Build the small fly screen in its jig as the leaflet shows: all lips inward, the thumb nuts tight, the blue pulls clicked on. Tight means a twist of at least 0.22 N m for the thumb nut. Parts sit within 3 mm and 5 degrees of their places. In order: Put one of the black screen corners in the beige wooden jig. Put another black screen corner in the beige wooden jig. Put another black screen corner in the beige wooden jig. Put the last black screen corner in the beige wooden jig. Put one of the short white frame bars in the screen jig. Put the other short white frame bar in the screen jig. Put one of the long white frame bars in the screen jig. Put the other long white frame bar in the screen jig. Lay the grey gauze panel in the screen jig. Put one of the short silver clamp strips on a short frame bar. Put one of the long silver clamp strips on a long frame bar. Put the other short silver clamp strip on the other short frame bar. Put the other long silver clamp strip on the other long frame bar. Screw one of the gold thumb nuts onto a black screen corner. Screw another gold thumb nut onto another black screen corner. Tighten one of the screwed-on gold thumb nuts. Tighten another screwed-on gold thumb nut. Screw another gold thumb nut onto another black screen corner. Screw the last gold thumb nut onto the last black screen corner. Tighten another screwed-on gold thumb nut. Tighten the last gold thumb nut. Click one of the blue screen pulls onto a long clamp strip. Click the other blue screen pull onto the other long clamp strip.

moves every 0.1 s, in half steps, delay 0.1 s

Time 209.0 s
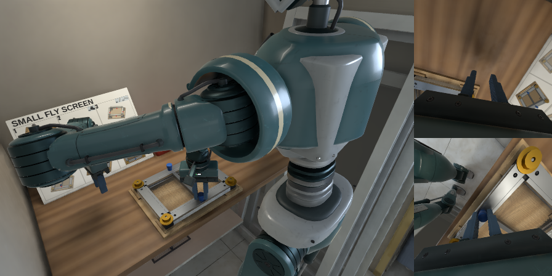C533 R490656401500600501400500503019e535601460 L410646405499600500431500573030e431565338

R498500501
R498494501
hold
hold
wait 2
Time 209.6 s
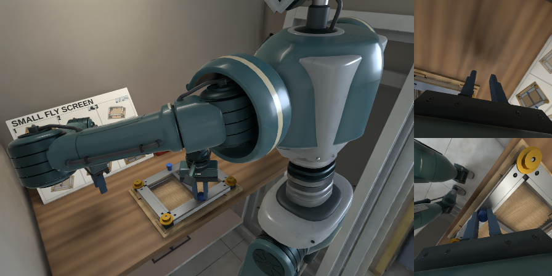C533 R490655401500600501400500503019e535601460 L410646405499600500431500573030e431565338

R498496501501500502514
R498496501501500502511
hold
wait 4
R502500499
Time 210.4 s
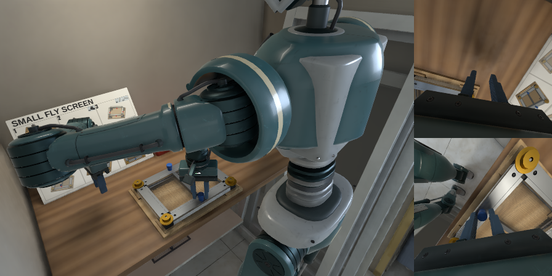C533 R489655401500600501400500503030e535600460 L410646405499600500431500573030e431565338

R502496499
R502476499
R505458504
R533462526
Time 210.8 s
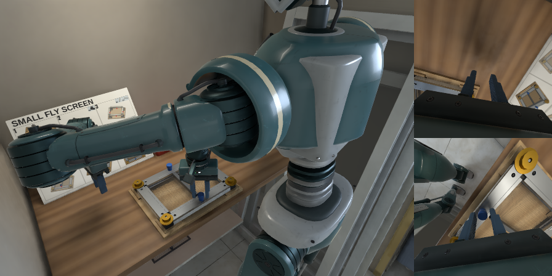C533 R490651401500600502400500503030e535599461 L410646405499600500431500573030e431565338

R569480552e542496566
R594490571
R604490578
R608490580
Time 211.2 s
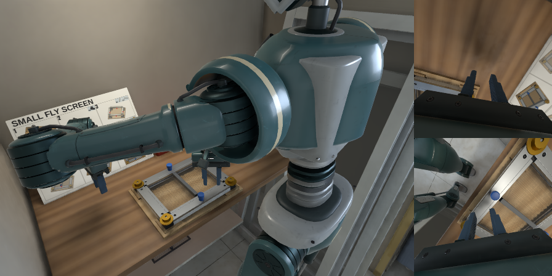C533 R507646414499600501400499503030e547599477 L410646405500600500431500573030e431566338

R609490582
R609490582
R604490578
R588492563e606464550
